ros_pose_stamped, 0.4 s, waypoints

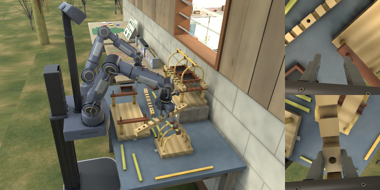R 457 -391 282, -4 9 -100, 47 -88 -10, 28. L 449 207 210, -1 0 -100, -74 -67 1, 42. Base. Camera 53 -1481 1093, 22 84 -50, 97 -24 1
right_pose: {position: {x: 0.4571, y: -0.3907, z: 0.2819}, orientation: {x: -0.969, y: -0.241, z: 0.008, w: 0.049}}
right_gripper: {position: 0.0277}
left_pose: {position: {x: 0.4486, y: 0.2071, z: 0.2100}, orientation: {x: 0.913, y: -0.408, z: -0.002, w: 0.002}}
left_gripper: {position: 0.0421}
base: {forward: 0.0000, left: 0.0000, turn_left: 0.000}

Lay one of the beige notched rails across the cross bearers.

right_pose: {position: {x: 0.3884, y: -0.2642, z: 0.3026}, orientation: {x: -0.913, y: -0.405, z: 0.019, w: 0.049}}
right_gripper: {position: 0.0000}
left_pose: {position: {x: 0.5000, y: 0.2175, z: 0.1747}, orientation: {x: 0.803, y: -0.596, z: -0.001, w: 0.004}}
base: {forward: 0.0000, left: -0.0002, turn_left: 0.000}
